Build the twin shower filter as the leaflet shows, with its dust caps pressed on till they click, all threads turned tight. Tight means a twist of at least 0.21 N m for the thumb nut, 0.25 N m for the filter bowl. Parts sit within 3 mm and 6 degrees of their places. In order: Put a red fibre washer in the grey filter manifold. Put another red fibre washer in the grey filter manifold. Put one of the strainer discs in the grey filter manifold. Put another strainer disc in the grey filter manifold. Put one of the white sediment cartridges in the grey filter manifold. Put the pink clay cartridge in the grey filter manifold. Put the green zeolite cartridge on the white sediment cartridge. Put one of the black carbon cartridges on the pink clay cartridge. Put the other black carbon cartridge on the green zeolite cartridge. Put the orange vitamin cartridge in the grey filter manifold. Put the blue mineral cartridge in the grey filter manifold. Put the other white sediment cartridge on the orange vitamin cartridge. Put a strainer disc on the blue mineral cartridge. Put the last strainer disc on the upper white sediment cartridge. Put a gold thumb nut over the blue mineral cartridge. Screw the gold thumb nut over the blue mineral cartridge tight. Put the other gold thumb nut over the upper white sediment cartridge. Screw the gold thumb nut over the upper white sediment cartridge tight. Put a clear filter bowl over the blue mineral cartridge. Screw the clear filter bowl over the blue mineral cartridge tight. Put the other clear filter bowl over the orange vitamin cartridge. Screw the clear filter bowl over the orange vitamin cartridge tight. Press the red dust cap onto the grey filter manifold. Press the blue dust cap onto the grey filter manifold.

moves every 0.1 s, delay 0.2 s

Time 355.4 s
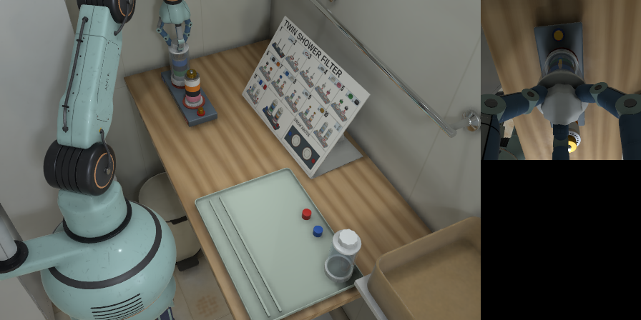C548 R451731582499600500596501472035t500476647i523513646m477513646e427646501

R500499501500552500500
R499499501500552500500
R499499500500553500500
R500499500500549500500
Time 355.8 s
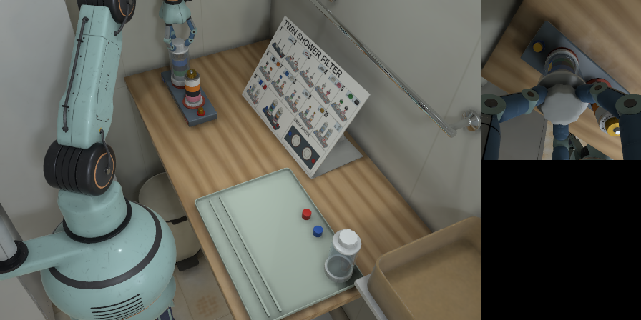C548 R451731582499600500548501412035t500476646i523513646m477513646e427646502

R500499500499530500500
R499499500499511500500
R499499500500502500500
hold
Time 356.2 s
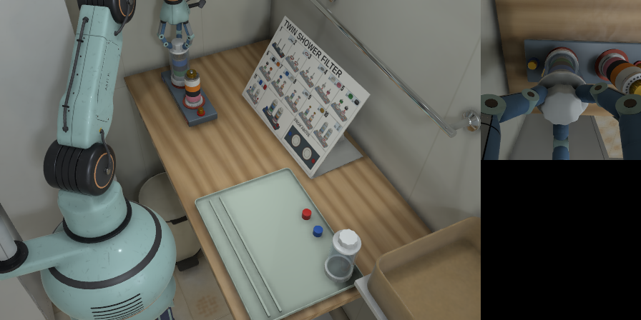C548 R451731582499600500493500400035t500476646i523513646m477513646e427646502

hold
Rt500511496i485492494m514490494
Rt500504499i495497498m505496498
Rt500499500i501501500m499500500
Rt500497500i503502500m497502500
Rt500495500i504503500m496502500
Rt500493500i505503500m495503500
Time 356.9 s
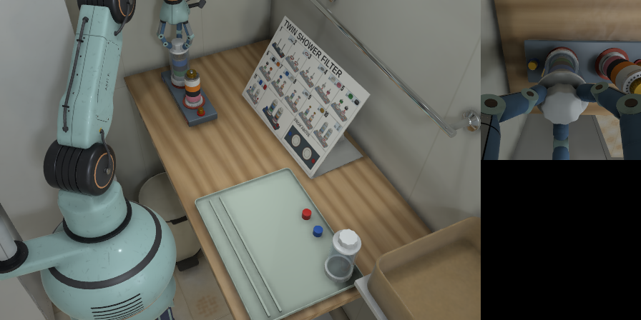C548 R451731582499600500493500400038t500474647i525514647m476514647e427646502

Rm497502500
Rt500497500i501500500
R500501500500496500500
R500501500500477500500
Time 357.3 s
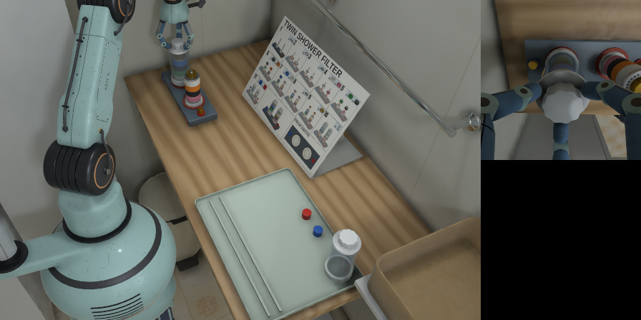C548 R451731582499600500493500400050t500468647i529517647m472516646e427646502

R500500500500457500500i499500500
R500500500500448500500
R500500499500446500500
R500500499500445500500
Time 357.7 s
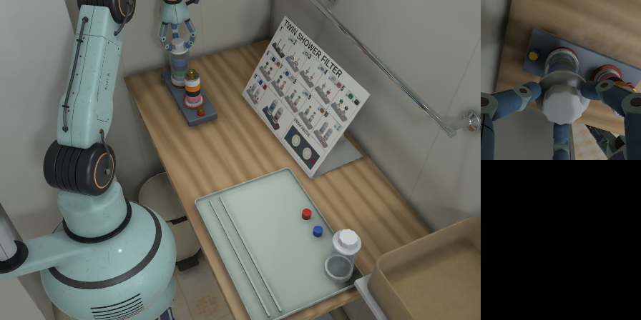C548 R451731582499600500536500407049t500467647i528516647m472516646e427646502

R500499499500445500500
R500500499500444500500
R500500500500445500500
R501500500500445500500
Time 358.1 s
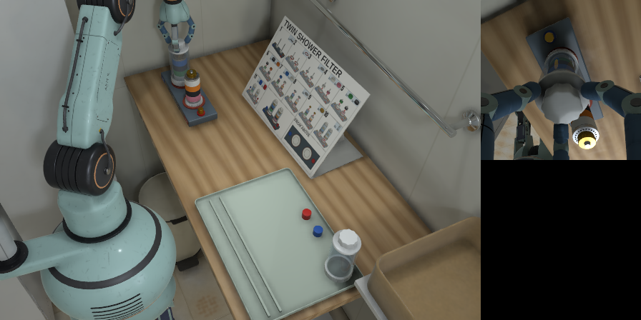C548 R451731582499600500593500464049t500467647i528516647m472516646e427646502

R501500500500445500500
R501500500500445500500
R500500500500446500500
R500500500500445500500
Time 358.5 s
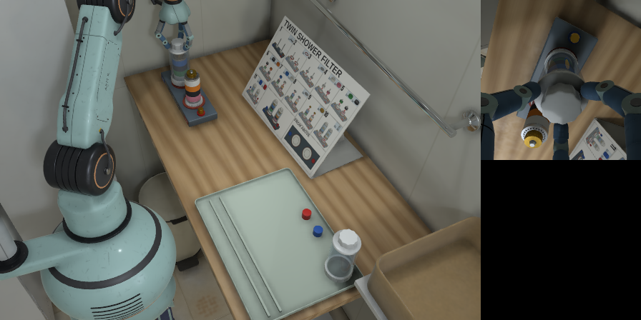C548 R451731582500600500590501544049t500467647i528516647m472516646e427646502

R500500500500444500500
R501500500500445500500
R501500500500445500500
R500500501500445500500
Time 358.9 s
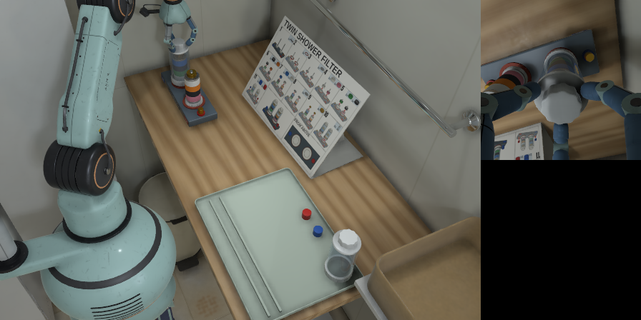C548 R451731582500600500528500596049t500467647i528516647m472516646e427646501

R500500501500445500500
R500500500500445500500
R500500500500445500500
R500500500500445500500
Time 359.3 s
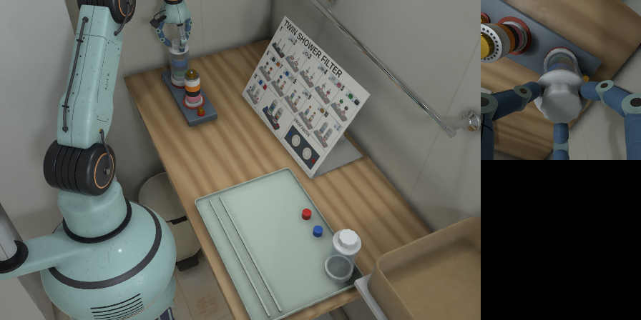C548 R451731582499600500449500586049t500467647i528516647m472516646e427646502

R500500500500445500500
R500500500500445500500
R499500500500445500500
R499500500500446500500
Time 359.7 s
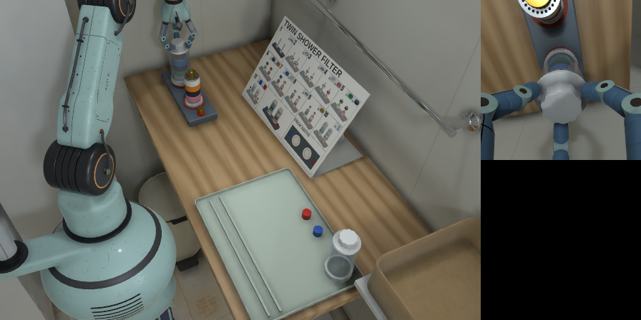C548 R451731582499600500402499519049t500467647i528516647m472516646e427646502

R500500500501446500500
R500500500501446500500
R500500500500449500500
R500500500500468500500
